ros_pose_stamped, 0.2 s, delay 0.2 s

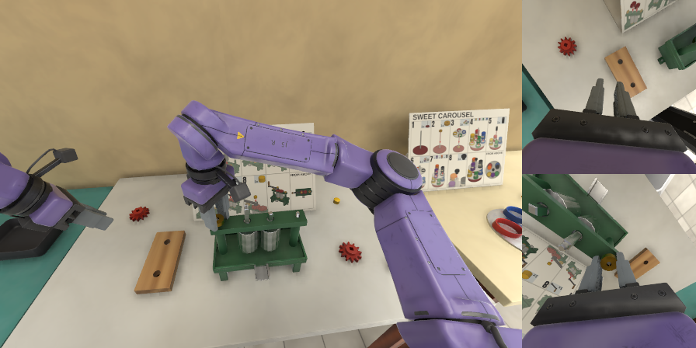R 447 -34 189, 1 0 -100, -63 78 -1, 29. L 534 213 182, 27 -37 -89, -80 -60 1, 22. Base. Camera 132 -28 538, 75 -26 -60, -33 -95 0
right_pose: {position: {x: 0.4468, y: -0.0342, z: 0.1888}, orientation: {x: -0.335, y: 0.942, z: -0.002, w: 0.002}}
right_gripper: {position: 0.0287}
left_pose: {position: {x: 0.5341, y: 0.2134, z: 0.1817}, orientation: {x: 0.869, y: -0.435, z: 0.209, w: 0.108}}
left_gripper: {position: 0.0217}
base: {forward: 0.0000, left: 0.0000, turn_left: 0.000}

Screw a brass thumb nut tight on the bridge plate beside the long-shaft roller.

right_pose: {position: {x: 0.4467, y: -0.0338, z: 0.1895}, orientation: {x: -0.390, y: 0.921, z: -0.002, w: 0.002}}
right_gripper: {position: 0.0437}
left_pose: {position: {x: 0.5343, y: 0.2132, z: 0.1819}, orientation: {x: 0.869, y: -0.435, z: 0.209, w: 0.108}}
base: {forward: 0.0001, left: 0.0000, turn_left: 0.000}
